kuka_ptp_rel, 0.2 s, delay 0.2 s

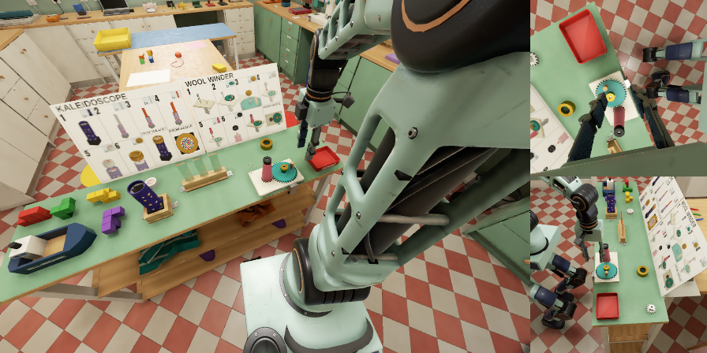R joints 7 1 -8 117 0 61 70, 384 -98 941, 1 -1 -100, -100 -8 -1, 51. Torso joints 224. Camera -7 120 1352, 59 -12 -80, -20 -98 0

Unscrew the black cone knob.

PTP_REL {A1 -2.90, A2 0.22, A3 2.34, A4 -0.09, A5 0.01, A6 -0.02, A7 26.30}
